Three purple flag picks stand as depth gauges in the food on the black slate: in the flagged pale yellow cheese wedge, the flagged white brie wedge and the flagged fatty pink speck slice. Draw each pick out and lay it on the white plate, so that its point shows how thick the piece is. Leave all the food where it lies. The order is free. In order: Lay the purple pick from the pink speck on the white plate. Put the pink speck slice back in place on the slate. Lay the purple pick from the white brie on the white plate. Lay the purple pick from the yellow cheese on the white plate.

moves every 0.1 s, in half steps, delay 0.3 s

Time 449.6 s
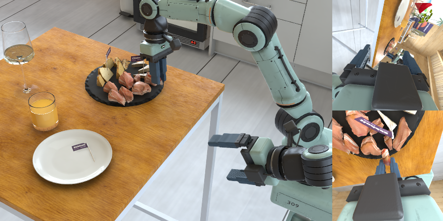C540 R497710535512598486558505581017e555649506 L534688432428545552454412512094e649651417

R504504505508464472500
R504502505508466475500
R504502505506474479500
R503500503504482486500
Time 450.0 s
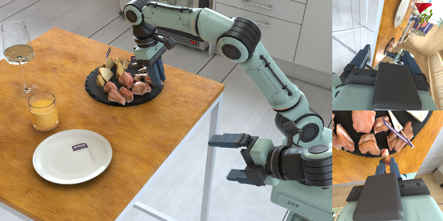C540 R497711535529596494540493592017e546655503 L534688432428545552454412512094e649651417

R501500502
R501500502500496497500
R500500500
hold
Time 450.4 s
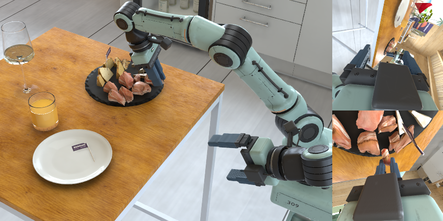C540 R498711536538592501527488595018e542658502 L534688432428545552454412512094e649651417

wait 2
R500504500498502501500
R497508500495504504500
R497514500491508508500
R496516498487510513500
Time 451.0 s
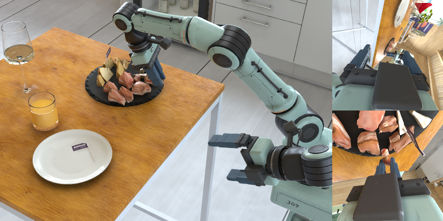C540 R498711536538592501527488596017e542658502 L534687432428545552454412512094e649651417

R496518498489508512500
R496518498492506509500
R497516500
R497516500
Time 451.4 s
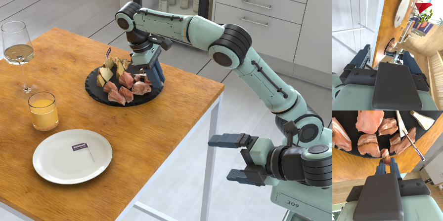C540 R497713536534594494531495595017e543657503 L534687432428545552454412512094e649651417

R497512500
R498510501
hold
R500502500500500500509
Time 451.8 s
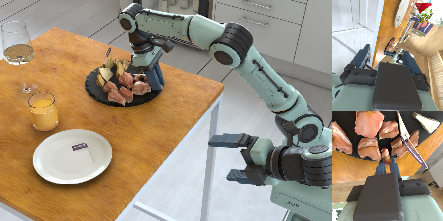C540 R497716536532595492533497594017e543657503 L534687432428545552454412512094e649651417

R500502500
hold
hold
hold
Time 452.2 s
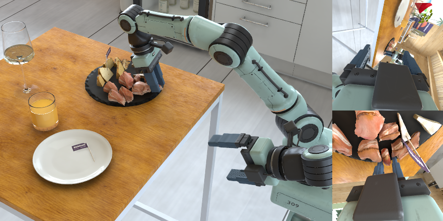C540 R497717536532595492533497594027e543658503 L534688432428545552454412512094e649651417

hold
R500498500
R503494500
R504488499
R507482496500498500500
R510476497500490503500
R510472497501480504500
R509472498502460512500
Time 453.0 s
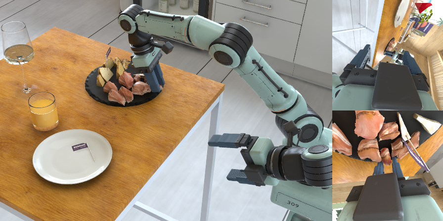C540 R497716536532595492533497594027e543657503 L534687432428545552454412512094e649651417

R507470499504442515500
R506470501507428518500
R504468502508422516494
R503468503512420514500
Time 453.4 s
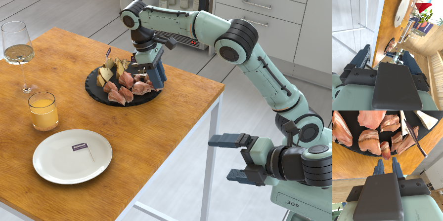C540 R498712535529596497521497598027e549652503 L534688432428545552454412512094e649651417

R499468506513418513494
R495468509515418508500
R489468512518418506500
R482474515520418502500
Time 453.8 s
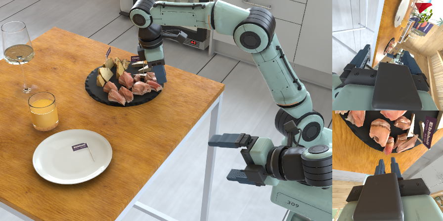C540 R499707536519598512479492598014e561645507 L534687432428545552454412512094e649651417

R474484519521420500500
R470494523524420498500
R469502526527422495500
R469506526529422491500
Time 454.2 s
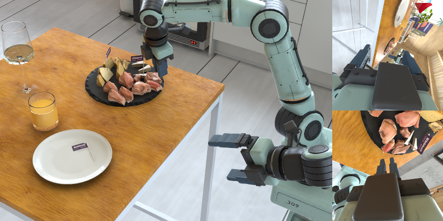C540 R498702537507596527439483577014e568643511 L534687432428545552454412512094e649651417

R471510524532424489500
R472512526534424487500
R474512525537426485500
R477510522537428482500
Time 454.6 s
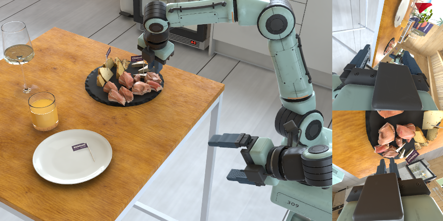C540 R493702541494591541412476542014e571642512 L534687432428545552454412512094e649651417

R478510521540430479500
R481508518540434479500
R486506514539440478500
R491502511530454483500
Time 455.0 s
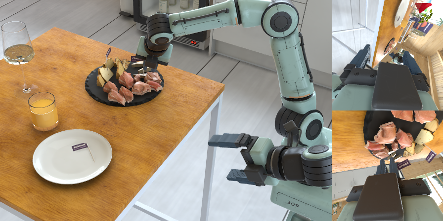C540 R489704545483583553402480499014e573642514 L534687432428545552454412512094e649651417

R494500505521468488500
R495500504513484494500
hold
hold
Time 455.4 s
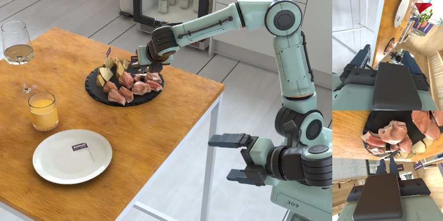C540 R486705548473574562406495465014e574641515 L534687432428545552454412512094e649651417

R500500500500500500500
hold
hold
R498506504
